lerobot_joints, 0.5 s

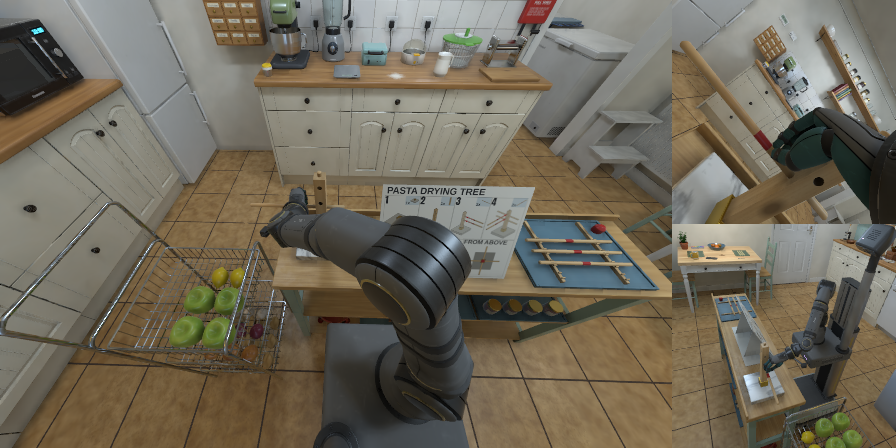R joints -59 17 -11 114 -92 42 115, 482 275 189, 47 -12 -88, 88 8 46, 0, tips 13 35 103, 18 47 104, 4 47 105. Torso joints 481. Base. Camera 15 162 687, 62 2 -78, 3 -100 0
{"j1.pos": -59.0, "j2.pos": 16.9, "j3.pos": -11.5, "j4.pos": 114.0, "j5.pos": -91.9, "j6.pos": 42.5, "j7.pos": 114.6, "grip.pos": 0, "thumb_x.pos": 13.5, "thumb_y.pos": 35.4, "thumb_z.pos": 103.1, "index_x.pos": 17.9, "index_y.pos": 46.8, "index_z.pos": 104.5, "middle_x.pos": 3.7, "middle_y.pos": 46.9, "middle_z.pos": 105.3, "t1.pos": 481.0, "forward.pos": 0.0, "left.pos": 0.0, "turn_left.pos": 0.0}

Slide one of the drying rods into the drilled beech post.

{"j1.pos": -60.0, "j2.pos": 22.3, "j3.pos": -8.9, "j4.pos": 104.6, "j5.pos": -83.3, "j6.pos": 45.9, "j7.pos": 110.9, "grip.pos": 21, "thumb_x.pos": 12.9, "thumb_y.pos": 24.7, "thumb_z.pos": 104.2, "index_x.pos": 17.9, "index_y.pos": 56.2, "index_z.pos": 105.5, "middle_x.pos": 2.8, "middle_y.pos": 55.7, "middle_z.pos": 105.2, "t1.pos": 480.9, "forward.pos": 0.0, "left.pos": 0.1, "turn_left.pos": 0.0}
